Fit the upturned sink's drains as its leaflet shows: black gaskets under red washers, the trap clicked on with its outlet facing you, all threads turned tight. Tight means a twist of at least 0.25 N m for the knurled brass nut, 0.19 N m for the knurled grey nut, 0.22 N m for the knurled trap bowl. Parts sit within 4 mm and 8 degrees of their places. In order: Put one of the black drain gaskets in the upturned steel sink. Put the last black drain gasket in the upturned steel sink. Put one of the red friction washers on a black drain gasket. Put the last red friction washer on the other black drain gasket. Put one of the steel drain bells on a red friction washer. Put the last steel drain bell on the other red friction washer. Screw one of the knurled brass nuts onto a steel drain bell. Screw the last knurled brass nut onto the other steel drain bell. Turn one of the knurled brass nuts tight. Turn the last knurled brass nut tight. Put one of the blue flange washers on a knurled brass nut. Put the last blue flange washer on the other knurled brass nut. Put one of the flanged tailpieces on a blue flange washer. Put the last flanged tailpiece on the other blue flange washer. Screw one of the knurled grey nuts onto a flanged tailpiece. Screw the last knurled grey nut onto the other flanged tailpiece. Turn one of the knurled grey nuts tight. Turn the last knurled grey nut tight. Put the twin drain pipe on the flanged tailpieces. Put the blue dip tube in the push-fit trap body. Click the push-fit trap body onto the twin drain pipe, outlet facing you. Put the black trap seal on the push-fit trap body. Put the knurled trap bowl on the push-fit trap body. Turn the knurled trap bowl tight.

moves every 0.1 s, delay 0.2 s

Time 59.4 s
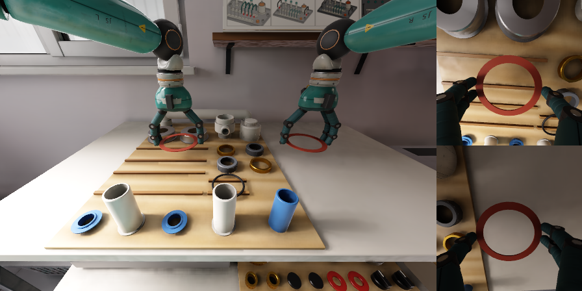C530 R564546348501600500600499501107t500436646i512560647m488560646e599473283 L473548346499600500600501501107t500563646i512438647m488438647e425472291 E500530

B500472500
B500471500
B500470500
B500470501
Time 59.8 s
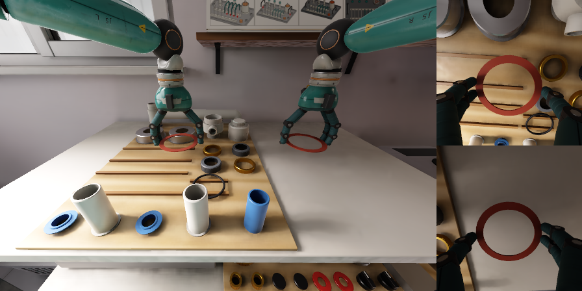C530 R564546348501600500600499501107t500436646i512560647m488560646e599473283 L473548346499600500600501501107t500563646i512438647m488438647e425472291 E500530

B500469501
B500467500
B500466500
B500466500
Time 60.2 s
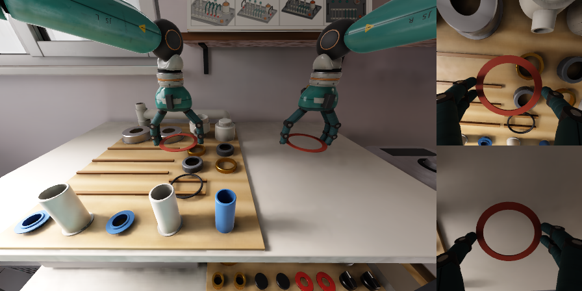C530 R564546348501600500600499501107t500436646i512560647m488560646e601473283 L473548346499600500600501501107t500563646i512438647m488438647e427473291 E500530

B500465501
B500464501
B500464500
B500463500
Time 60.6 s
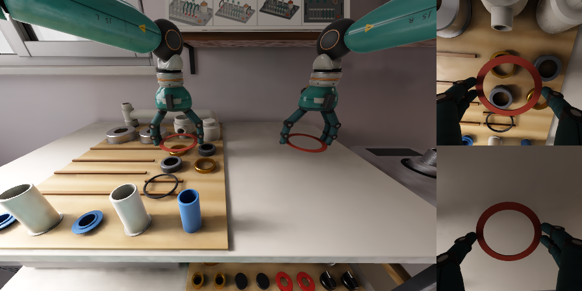C530 R564546348501600500600499501107t500436646i512560647m488560646e599473283 L473548346499600500600501501107t500563646i512438647m488438647e425472291 E500530

B501462500
B501462501
B500462501
B500461500
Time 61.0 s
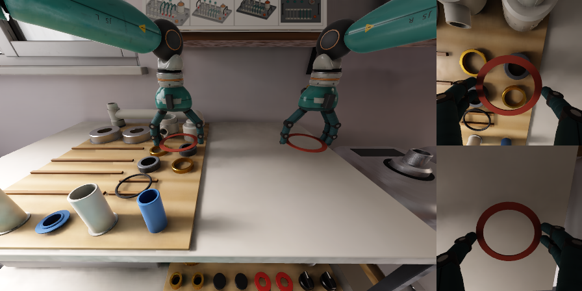C530 R564546348501600500600499501107t500436646i512560647m488560646e601473284 L473548346499600500600501501107t500563646i512438647m488438647e427473292 E500530

B500460500
B500460500
B500460501
B500460501
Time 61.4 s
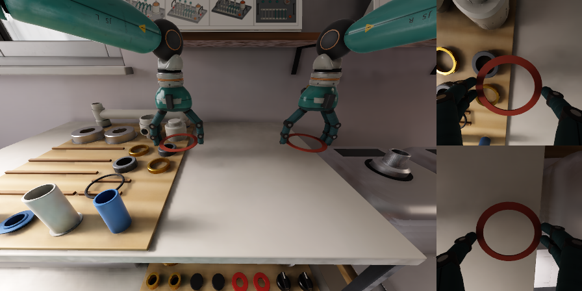C530 R564546348501600500600499501107t500436646i512560647m488560646e601473283 L473548346499600500600501501107t500563646i512438647m488438647e428473292 E500530

B500459501
B500459500
B500459500
B500459500
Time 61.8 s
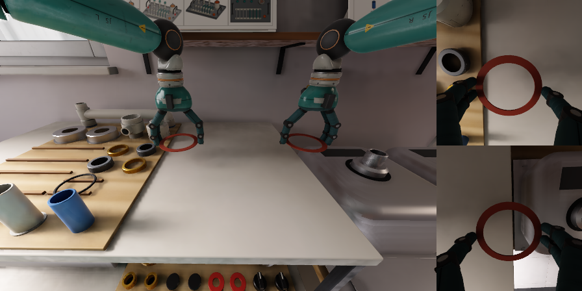C530 R564546348501600500600499501107t500436646i512560647m488560646e599473283 L473548346499600500600501501107t500563646i512438647m488438647e425472292 E500530

B501459501
B501459501
B500459500
B500459500
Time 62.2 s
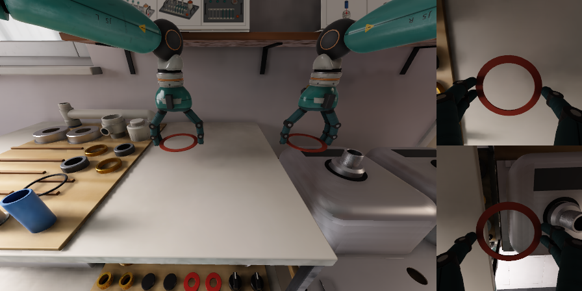C530 R564546348501600500600499501107t500436646i512560647m488560646e601473284 L473548346499600500600501501107t500563646i512438647m488438647e428472292 E500530

B500459501
B500460501
B500460500
B500460500
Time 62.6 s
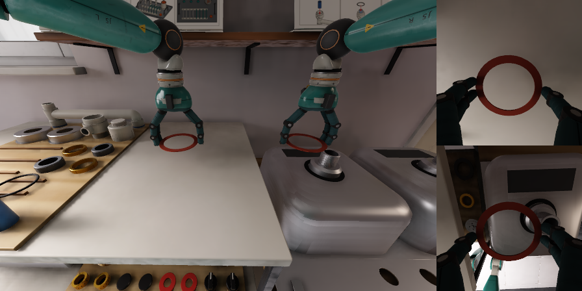C530 R564546348501600500600499501107t500436646i512560647m488560646e601473283 L473548346499600500600501501107t500563646i512438647m488438647e427473292 E500530

B500460500
B500460501
B500461501
B500462500
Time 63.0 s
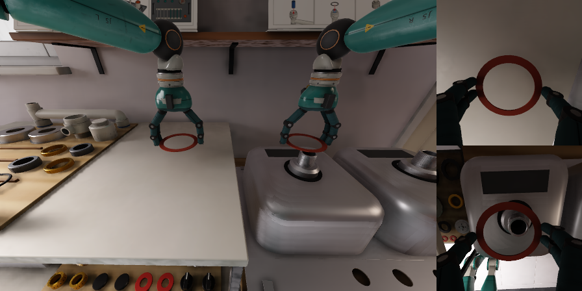C530 R564546348501600500600499501107t500436646i512560647m488560646e599473283 L473548346499600500600501501107t500563646i512438647m488438647e425472292 E500530

B501462500
B501463501
B500463501
B500464500
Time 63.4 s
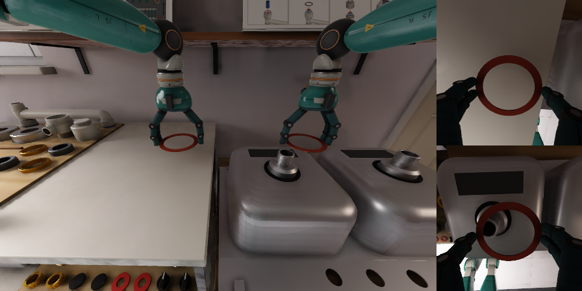C530 R564546348501600500600499501107t500436646i512560647m488560646e601473284 L473548346499600500600501501107t500563646i512438647m488438647e427472292 E500530

B500465500
B500466500
B500466501
B500467501
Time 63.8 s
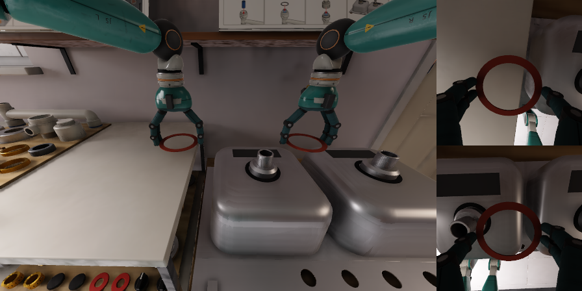C530 R563546348501600500600499501107t500436646i512560647m488560646e599473284 L473547346499600500600501501107t500563646i512438647m488438647e425472292 E500530

B500468500
B500468500
B500469500
B500471500
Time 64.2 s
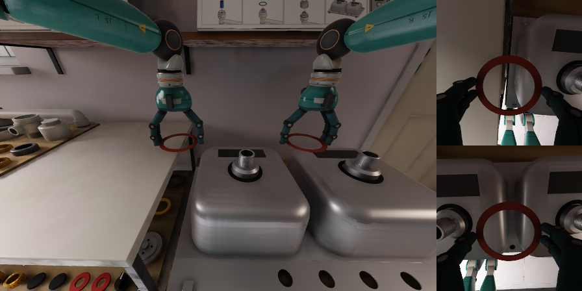C530 R564546348501600500600499501107t500436646i512560647m488560646e600473283 L473548346499600500600501501107t500563646i512438647m488438647e427472291 E500530

B500472500
B500472501
B501473501
B501475500
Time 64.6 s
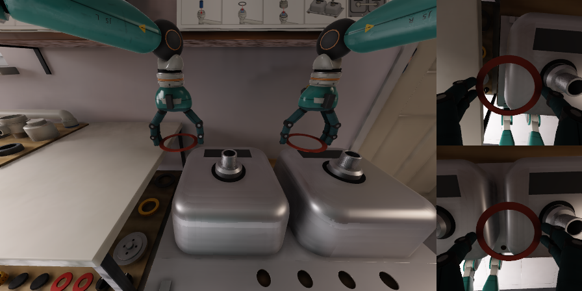C530 R564546348501600500600499501107t500436646i512560647m488560646e600473283 L473548346499600500600501501107t500563646i512438647m488438647e427472291 E500530

B500476500
B500477500
B500478500
B500479500
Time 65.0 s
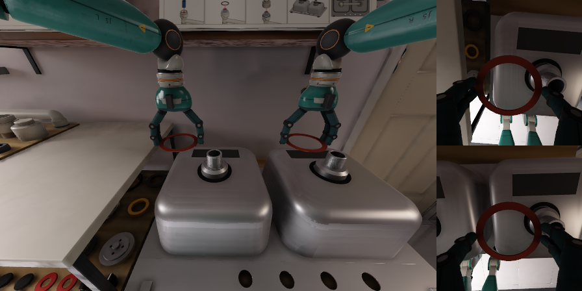C530 R563546348501600500600499501107t500436646i512560647m488560646e599473283 L473548346499600500600501501107t500563646i512438647m488438647e425472291 E500530

B500481501
B500482501
B500483500
B500484500
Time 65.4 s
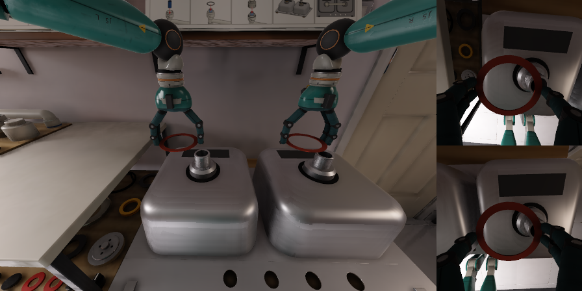C530 R563546348501600500600499501107t500436646i512560647m488560646e599473283 L473548346499600500600501501107t500563646i512438647m488438647e425472291 E500530

B500486500
B500487500
B500488500
B500490500
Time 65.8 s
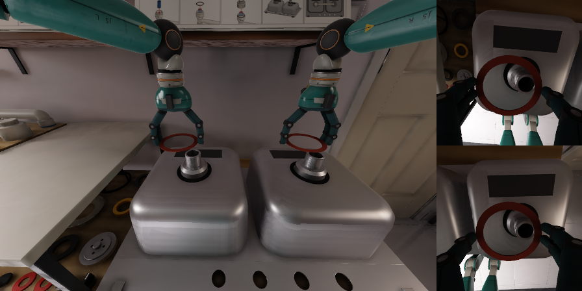C530 R563546348501600500600499501107t500436646i512560647m488560646e599473283 L473548346499600500600501501107t500563646i512438647m488438647e426472291 E500530

B500491500
B500492500
B500494500
B500495500
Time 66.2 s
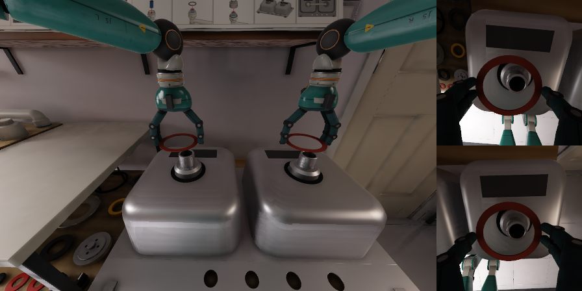C530 R564546348501600500600499501107t500436646i512560647m488560646e599473283 L473548346499600500600501501107t500563646i512438647m488438647e426472291 E500530

hold
B500498500
hold
hold
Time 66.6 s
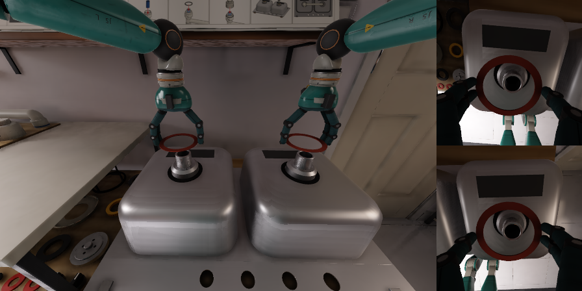C530 R563546348501600500600499501107t500436646i512560647m488560646e599473283 L473548346499600500600501501107t500563646i512438647m488438647e425472291 E500530

R501501499 L501501499
R503507495499500501500 L504508496501500501500
R506515491 L507516494502500501500
R505523492 L506523495
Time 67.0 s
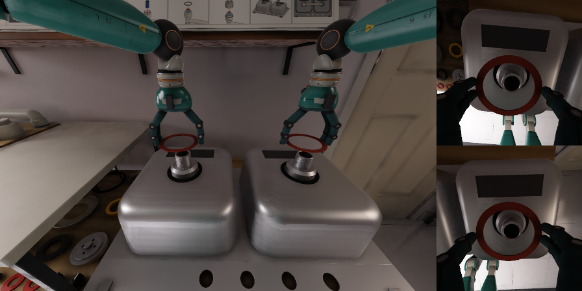C530 R564547347501600500600499501107t500436646i512560647m488560646e600473283 L474549346498600501600502501107t500563646i512438647m488438647e426473291 E500530

R503527496500500501500 L502526498
R500528499 L500528500
R500526500 L499526501
R500520500 L500519500
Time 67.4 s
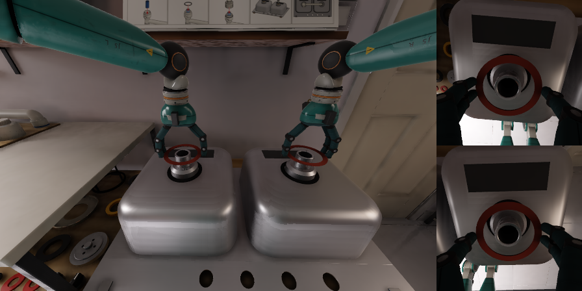C530 R566557345499600499600501501107t500436646i512560647m488560646e600477282 L475558344498600502600502501107t500563646i512438647m488438647e427477291 E500530

R500514500 L500514499
R499511500 L500511500
R500511499 L500511500
R501511500 L500511500
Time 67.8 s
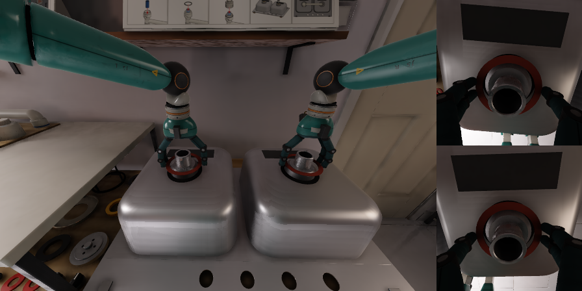C530 R565565345499600499600501501107t500436646i512560647m488560646e598482282 L475566344498600502600502501107t500563646i512438647m488438647e429482291 E500530

R500511500 L500511500
R500507500 L500507500
R500502500
L500500500
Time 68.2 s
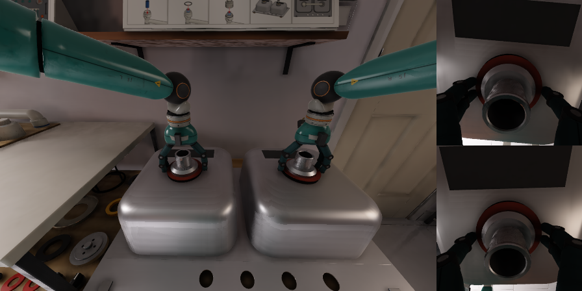C530 R565570345499600499600501501107t500436646i512560647m488560646e597485282 L475571344498600502600502501107t500563646i512438647m488438647e431485290 E500530

hold
Rt500502500m500499500 Lt500498500i500502500
Rt500501500i500499500 Lt500499500i500501500
Rt500499500i500501500m500501500 Lt500501500i500499500m500499500
R500500500t500498500i500502500m500502500 Lt500502500i500498500m500497500
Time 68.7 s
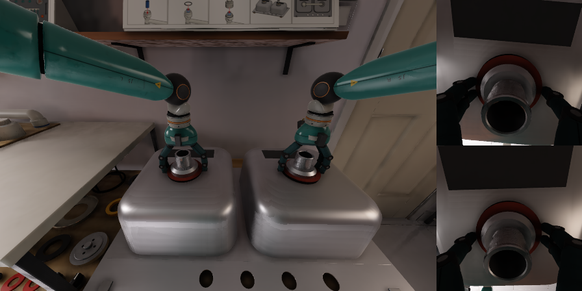C530 R565570345499600499600501501107t500436645i512560647m488560646e597485282 L475571344498600502600502501107t500563645i512438646m488438647e431486290 E500530

Rt500496500i500504500m500504500 Lt500504500i500496500m500496500
Rt500496500i500506500m500506500 Lt500505500i500495500m500495500
Rt500495500i500508500m500508500 Lt500506500i500494500m500495500
Lm500496500
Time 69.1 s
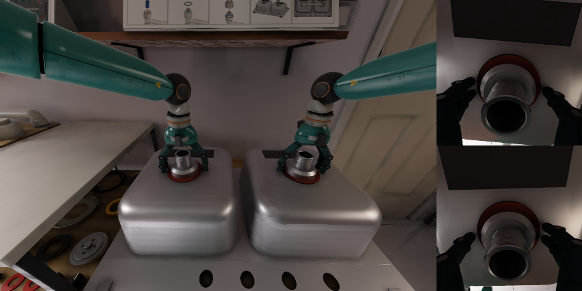C530 R565570345499600499600501501115t500432645i512564647m488564646e597485282 L475571344498600502600502501116t500567645i512434646m488434647e431486290 E500530

hold
hold
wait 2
R500498500 L500499500
R500489500 L500492500
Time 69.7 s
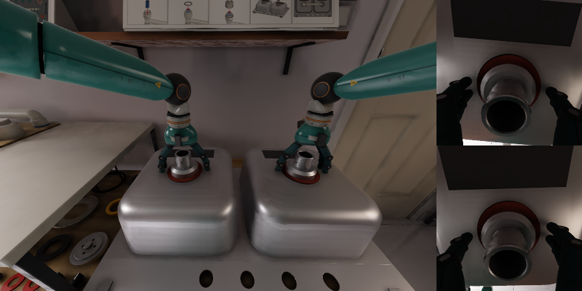C530 R565570345499600499600501501125t500428645i512570647m488570646e597485282 L475571344498600502600502501124t500571645i512430646m488430647e431486290 E500530

R500479501 L500485500
R500472501 L500480501
R499470500 L500478500
R495471500501500500500 L500477500
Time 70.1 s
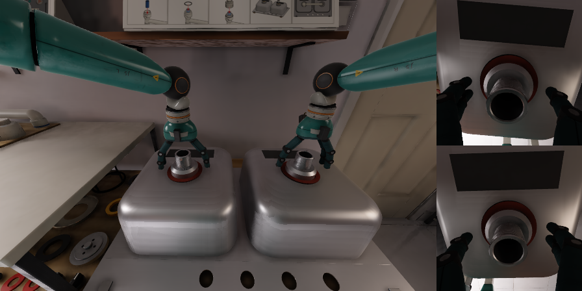C530 R565564345499600499600501501125t500428645i512570647m488570646e598483282 L475567344498600502600502501124t500571645i512430646m488430647e430484290 E500530

R489472501503500500500 L501477500
R475478502508499500500 L501477501
R461483504512498500500 L501478502501501500500
R453486504514498500500 L501481504505507499500
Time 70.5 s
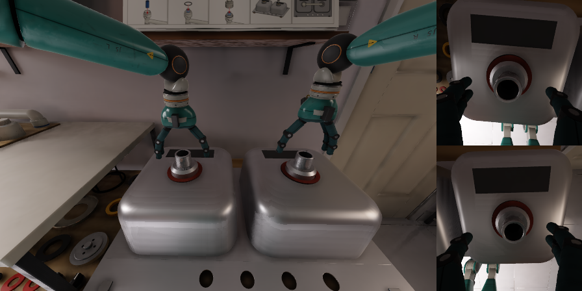C530 R560550346499600506600500501125t500428645i512570647m488570646e601475282 L475556345498600502600502501124t500571645i512430646m488430647e427477291 E500530

R452486505515498501500 L500485505510513497500
R453487504516498501500 L501488506513517496500
R453487504516498500500 L501489507514518496500
R454486504515498500500 L501489507513518497500
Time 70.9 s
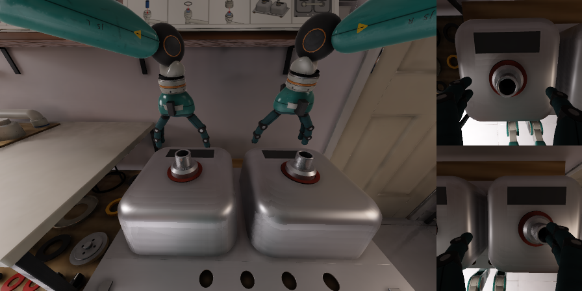C530 R539544348498596528600500505125t500428645i512570647m488570646e597473284 L476548347503599515599499484124t500571645i512430646m488430647e420472290 E500530

R456487504514498501500 L501490507513517497500
R465490503511499501500 L501492506510513497500
R476494502508499501500 L501495504507509497500
R488497502 L501497502504505499500
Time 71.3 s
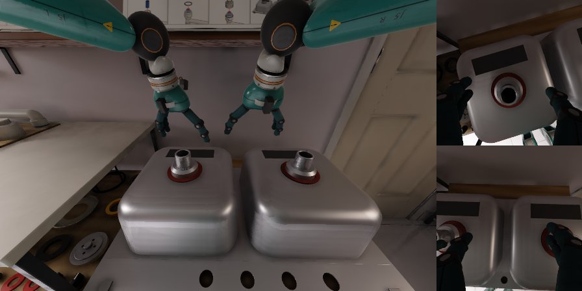C530 R521538350497589546600500507125t500428645i512570647m488570646e588473288 L476544350513594531592500461124t500571645i512430646m488430647e412470288 E500530

hold
hold
hold
hold
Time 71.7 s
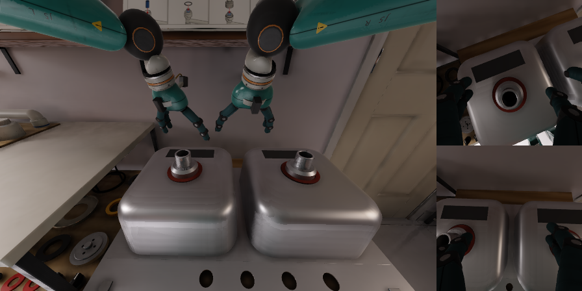C530 R518537350496587550600500507125t500428645i512570647m488570646e586473289 L477543351516593534590501456124t500571645i512430646m488430647e410470287 E500530

hold
B500502500
B500504500
B500505500
B500506500
B500507500
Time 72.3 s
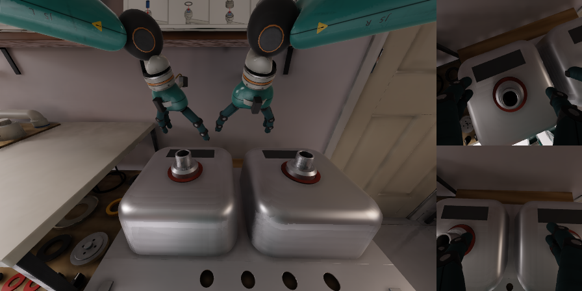C530 R518538350496587550600500507125t500428645i512570647m488570646e586473289 L477543351516593534590501457124t500571645i512430646m488430647e410470287 E500530

B500509500
B500510500
B500511500
B500513500
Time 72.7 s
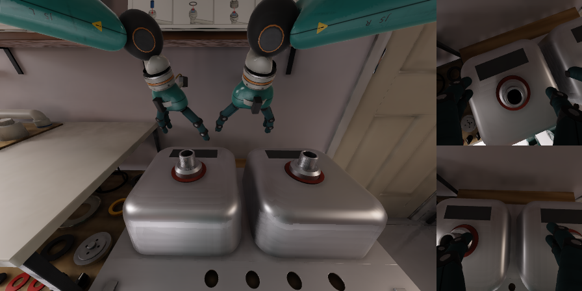C530 R518538350496587549600500507125t500428645i512570647m488570646e586473289 L477543351516593534590501457124t500571645i512430646m488430647e409470287 E500530

B500514500
B500515500
B501517500
B501518500
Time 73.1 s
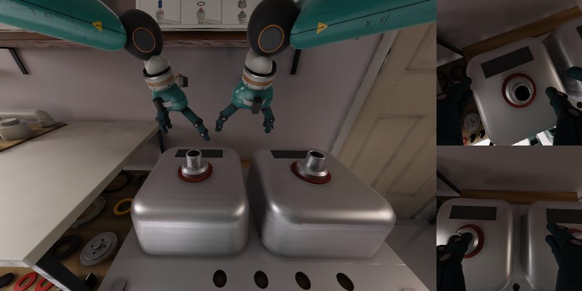C530 R518538350496587549600500507125t500428645i512570647m488570646e586473289 L477543351516593534590501457124t500571645i512430646m488430647e409470287 E500530

B500519500
B500520501
B500521501
B500523500
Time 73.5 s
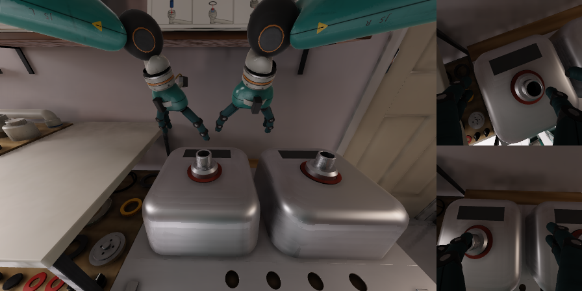C530 R518538350496587549600500507125t500428645i512570647m488570646e585473289 L477543351516593534590501457124t500571645i512430646m488430647e409470287 E500530

B500524500
B500525500
B500526500
B501527500
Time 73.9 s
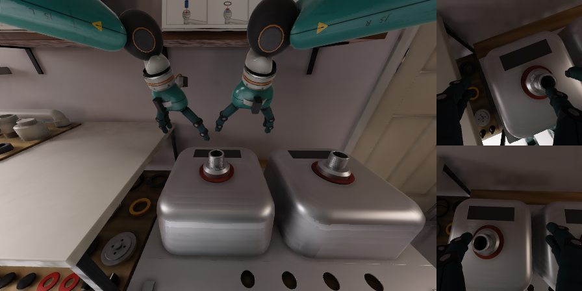C530 R518538350496587549600500507125t500428645i512570647m488570646e585473289 L477543351516593534590501457124t500571645i512430646m488430647e409470287 E500530

B501528500
B500529500
B500530500
B500531501
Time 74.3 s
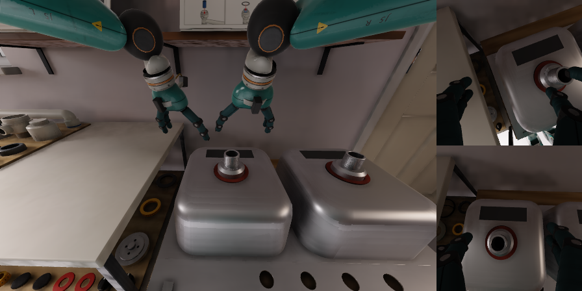C530 R518538350496587549600500507125t500428645i512570647m488570646e585473289 L477543351516593534590501457124t500571645i512430646m488430647e408470287 E500530

B500531501
B501532500
B501533500
R500500500 B500535500
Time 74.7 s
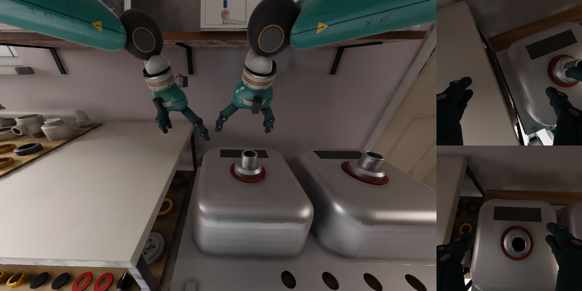C530 R518537350496587550600500507125t500428645i512570647m488570646e587473289 L477543351516593534590501457124t500571645i512430646m488430647e410470287 E500530

B500535500
B500536500
B501536500
B501537500
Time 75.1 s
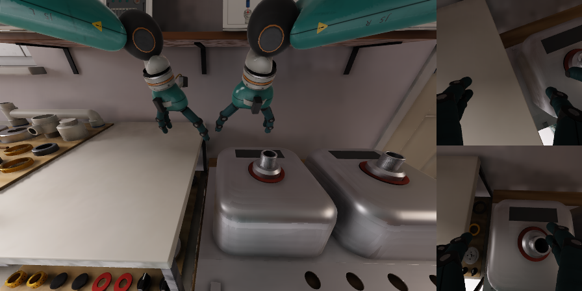C530 R518537350496587550600500507125t500428645i512570647m488570646e585473289 L477543351516593534590501457124t500571645i512430646m488430647e408470287 E500530

B500537501
B500538501
B500539500
B501539500
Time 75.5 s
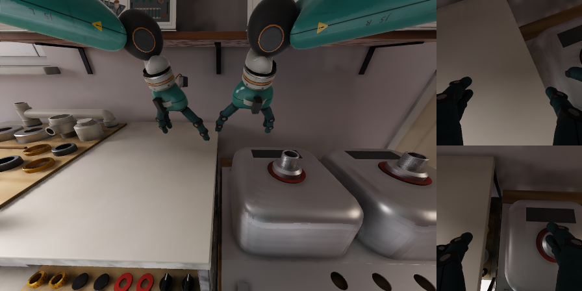C530 R518538350496587549600500507125t500428645i512570647m488570646e584473289 L477543351516593534590501457124t500571645i512430646m488430647e408470287 E500530

B501539500
B500540500
B500540500
B500541501
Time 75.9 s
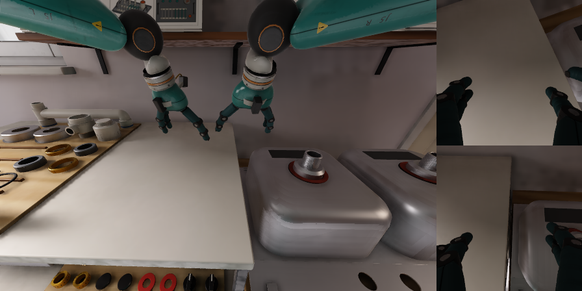C530 R518538350496587549600500507125t500428645i512570647m488570646e587473289 L477543351516593534590501457124t500571645i512430646m488430647e410470287 E500530

B501541501
B501541500
B500541500
B500541500
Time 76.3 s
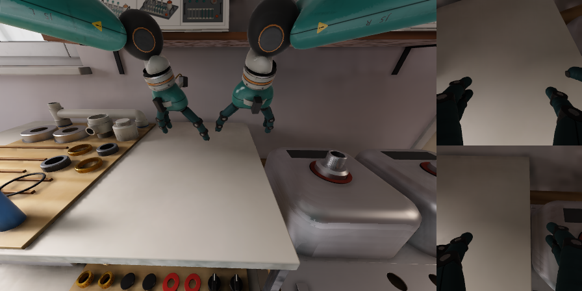C530 R518537350496587550600500507125t500428645i512570647m488570646e587473289 L477543351516593534590501457124t500571645i512430646m488430647e410470287 E500530

B500541500
B501541500
B501541501
B500541501
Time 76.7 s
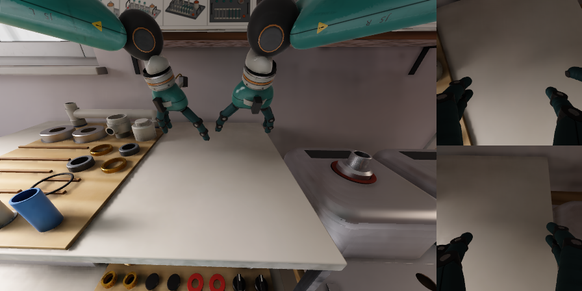C530 R518537350496587550600500507125t500428645i512570647m488570646e584473289 L477543351516593534590501457124t500571645i512430646m488430647e408470287 E500530

B500541500
B501540500
B501540500
B500540500
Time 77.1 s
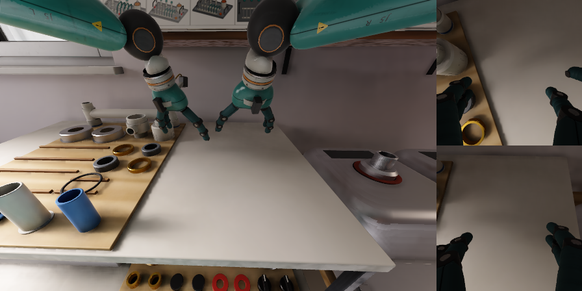C530 R518538350496587549600500507125t500428645i512570647m488570646e587473289 L477543351516593534590501457124t500571645i512430646m488430647e410470287 E500530

B500540500
B500540501
B500539501
B501539500
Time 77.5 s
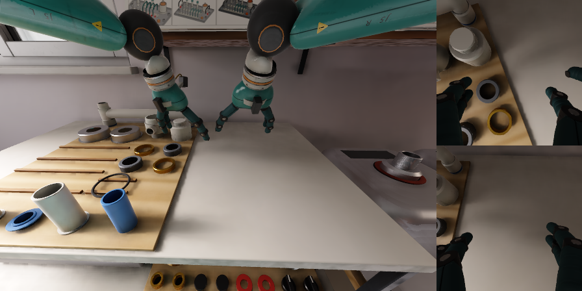C530 R518537350496587550600500507125t500428645i512570647m488570646e584473289 L477543351516593534590501457124t500571645i512430646m488430647e408470287 E500530

B501538500
B501538500
B500537500
B500536500
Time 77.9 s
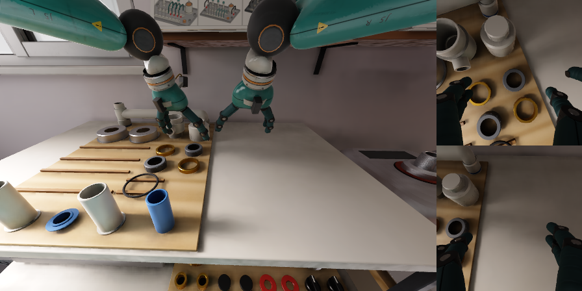C530 R518538350496587549600500507125t500428645i512570647m488570646e586473289 L477543351516593534590501457124t500571645i512430646m488430647e410470287 E500530

B500536500
B500535500
B500534501
B501534501
